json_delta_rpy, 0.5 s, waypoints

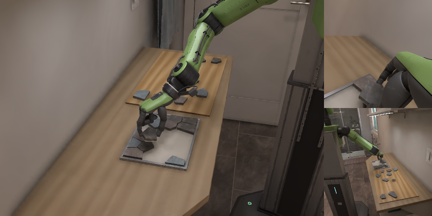R 418 -470 66, 30 3 -95, 66 -72 19, 27, tips 15 18 124, 15 74 125, 6 45 63, -10 44 56. Base. Camera 1214 -14 732, -75 -39 -53, -46 89 1

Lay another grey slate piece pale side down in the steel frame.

{"arm": {"position": {"x": 34.8, "y": 21.4, "z": 2.1}, "rotation": {"roll": 6.0, "pitch": 7.6, "yaw": -25.7}, "grip": 0.12, "thumb": {"thumb_x": 0.0, "thumb_y": 18.0, "thumb_z": -4.0}, "index": {"index_x": 1.9, "index_y": -17.2, "index_z": -3.2}, "middle": {"middle_x": 0.0, "middle_y": 0.0, "middle_z": -0.1}, "ring": {"ring_x": 0.0, "ring_y": 0.1, "ring_z": 0.0}}}
